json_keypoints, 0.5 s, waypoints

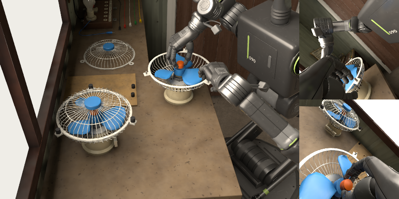R 388 -123 980, 0 0 -100, 98 -22 0, 20, tips 14 28 124, 24 64 125, 7 63 125, -10 42 56, -22 42 51. L 365 41 987, -9 -50 -86, 35 79 -50, 25, tips 15 -27 125, 21 -67 125, 5 -66 126, -12 -68 121, -27 -69 109. Base. Camera 997 760 1698, -37 -67 -64, -87 48 -1
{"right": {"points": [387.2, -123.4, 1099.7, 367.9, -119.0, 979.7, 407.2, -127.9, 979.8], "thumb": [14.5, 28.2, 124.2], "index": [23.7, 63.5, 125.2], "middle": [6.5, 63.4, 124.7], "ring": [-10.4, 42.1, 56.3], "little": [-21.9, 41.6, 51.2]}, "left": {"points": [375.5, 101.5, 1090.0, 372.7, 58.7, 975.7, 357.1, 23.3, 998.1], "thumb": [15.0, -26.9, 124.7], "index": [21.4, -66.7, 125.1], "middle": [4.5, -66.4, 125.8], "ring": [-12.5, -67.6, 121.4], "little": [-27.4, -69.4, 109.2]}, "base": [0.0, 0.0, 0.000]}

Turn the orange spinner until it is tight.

{"right": {"points": [387.7, -123.3, 1099.8, 367.0, -119.1, 979.7, 409.1, -129.1, 979.9], "thumb": [14.5, 27.3, 124.2], "index": [23.7, 66.2, 125.0], "middle": [6.6, 65.7, 124.9], "ring": [-10.6, 42.3, 56.0], "little": [-21.2, 40.7, 51.8]}, "left": {"points": [375.4, 100.8, 1090.1, 372.6, 58.1, 975.7, 357.0, 22.6, 998.2], "thumb": [14.9, -27.0, 124.7], "index": [21.4, -66.9, 126.0], "ring": [-13.0, -67.2, 121.4], "little": [-27.7, -69.4, 109.0]}}
